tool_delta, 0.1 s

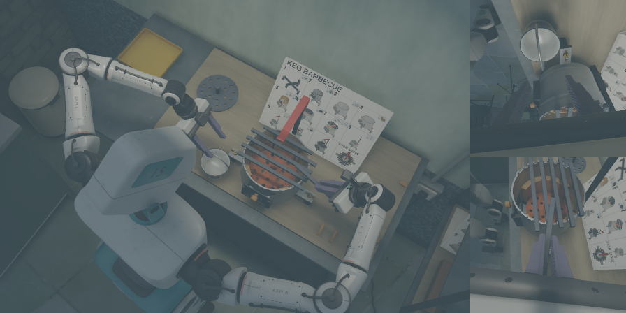R 319 1392 488, -41 82 41, 71 0 71, 12. L -16 1467 658, 49 82 -29, 52 0 86, 72. Base. Camera 1683, 3 92 39, 100 -3 0

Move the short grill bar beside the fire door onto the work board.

R458529491494499508488 L445504500500500500471
